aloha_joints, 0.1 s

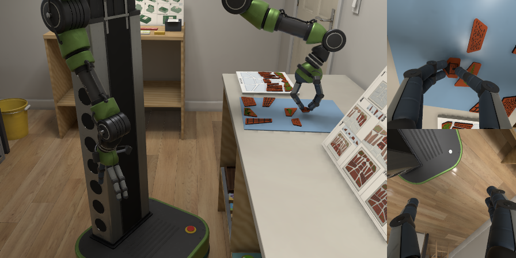R joints 2 -26 58 8 -63 13, 58 -218 650, 12 -9 -99, 94 -32 14, 126, tips 0 -75 146, 12 74 147, -12 74 147. L joints 13 22 54 12 -111 17, 522 301 865, 6 1 -100, -87 -50 -6, 15, tips 0 15 144, 12 -16 146, -12 -18 146. Torso joints 804. Base. Camera 804 -941 1347, -46 77 -43, 85 52 1
[0.228, 0.389, 0.937, 0.204, -1.933, 0.295, 0.12, 0.000, 0.015, 0.144, 0.012, -0.016, 0.146, -0.012, -0.018, 0.146, 0.029, -0.454, 1.006, 0.137, -1.102, 0.221, 1.00, 0.000, -0.075, 0.146, 0.012, 0.074, 0.147, -0.012, 0.074, 0.147, 0.804, 0.000, 0.000, 0.000]

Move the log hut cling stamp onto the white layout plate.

[0.297, 0.188, 1.305, 0.154, -1.938, 0.224, 0.00, 0.000, 0.008, 0.141, 0.012, -0.009, 0.143, -0.012, -0.011, 0.144, 0.022, -0.455, 1.007, 0.141, -1.101, 0.225, 1.00, 0.000, -0.075, 0.146, 0.012, 0.074, 0.147, -0.012, 0.074, 0.147, 0.804, 0.000, 0.000, 0.000]
